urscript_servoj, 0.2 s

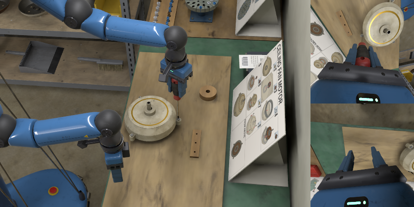R joints 2 9 95 0 -104 -11, 490 -230 139, 0 0 -100, -15 99 0, 52. L joints -15 49 41 0 -90 69, 672 53 200, 0 0 -100, -81 59 0, 33. Torso joints 828. Base. Camera 717 -1154 1436, -7 68 -73, 100 4 -6
servoj([0.0340, 0.1565, 1.6640, -0.0013, -1.8214, -0.1838]) # right
rq_move(113) # right
servoj([-0.2671, 0.8480, 0.7235, 0.0030, -1.5715, 1.2063]) # left
rq_move(167) # left
set_torso([0.828])
set_base([0.000, 0.000, 0.0000])

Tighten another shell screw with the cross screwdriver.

servoj([-0.2647, 0.8378, 0.7455, 0.0087, -1.5755, 1.7013]) # left
rq_move(255) # left
set_base([0.000, 0.000, 0.0001])
